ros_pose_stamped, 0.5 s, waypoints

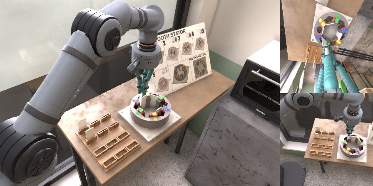R 684 -46 169, 0 0 -100, 68 -73 -1, 7. Base. Camera 125 -336 727, 65 35 -67, 52 -85 6
pose: {position: {x: 0.6844, y: -0.0457, z: 0.1685}, orientation: {x: -0.931, y: -0.365, z: 0.001, w: 0.002}}
gripper: {position: 0.0072}
base: {forward: 0.0000, left: 0.0000, turn_left: 0.000}

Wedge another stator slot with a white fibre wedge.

pose: {position: {x: 0.6826, y: -0.0492, z: 0.1578}, orientation: {x: -0.931, y: -0.364, z: 0.002, w: 0.003}}
gripper: {position: 0.0005}
base: {forward: -0.0001, left: -0.0005, turn_left: 0.000}
